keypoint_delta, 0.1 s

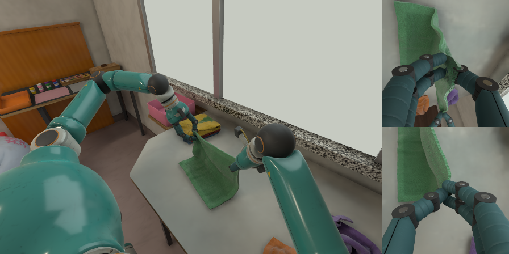R 118 439 426, -12 82 56, 88 -16 44, 0, tips 0 -5 146, 12 4 147, -12 3 146. L -27 446 600, 44 89 -8, 73 -31 61, 0, tips 0 7 147, 12 -7 148, -12 -6 148. Base. Camera 598, -4 56 83, 100 8 0

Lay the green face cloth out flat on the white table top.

R522520518495501496495502496t500513493i500488494m500491496 L523519519493503494493501494t500490496i500508497m500507497
